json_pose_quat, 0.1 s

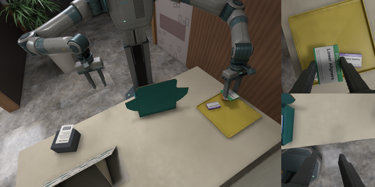R 510 -301 248, 0 0 -100, 1 -100 0, 50. L 690 420 114, 15 3 -99, 16 -99 0, 56. Base. Camera 1138 -107 790, -67 3 -74, 20 97 -14
{"right": {"position": [0.510, -0.301, 0.248], "rotation": [0.001, -1.000, -0.003, 0.002], "gripper": 0.050}, "left": {"position": [0.690, 0.420, 0.114], "rotation": [0.008, -0.994, -0.080, -0.075], "gripper": 0.056}, "base": [0.000, 0.000, 0.000]}

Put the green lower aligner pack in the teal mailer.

{"right": {"position": [0.511, -0.301, 0.248]}, "left": {"position": [0.645, 0.368, 0.124], "rotation": [0.006, -0.994, -0.079, -0.068], "gripper": 0.048}}
